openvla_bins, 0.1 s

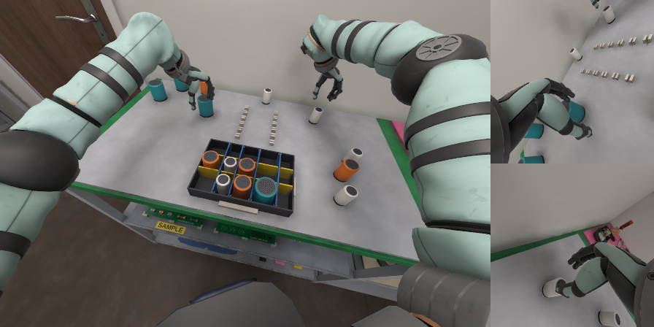R 280 -242 589, -8 60 80, 99 -4 13, 42, tips 13 12 105, 18 67 105, 3 67 105. L -134 -195 510, -8 60 80, -55 64 -54, 62, tips 12 -2 105, 18 -76 105, 3 -77 105. Base. Head -17 38. Camera 413, 7 -60 -79

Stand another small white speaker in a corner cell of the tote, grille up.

127 128 128 128 128 128 132 128 128 128 128 128 128 128 128 128 127 128 128 128 128 128 195 128 128 128 128 128 128 128 128 128 139 145 121 128 128
